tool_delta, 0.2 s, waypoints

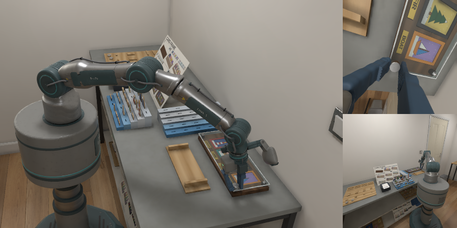R 281 929 1027, 15 99 5, 95 -16 29, 23. Base. Camera 974, 2 52 85, 100 -3 0

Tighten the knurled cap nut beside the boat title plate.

R497500503501494540477 B500500500
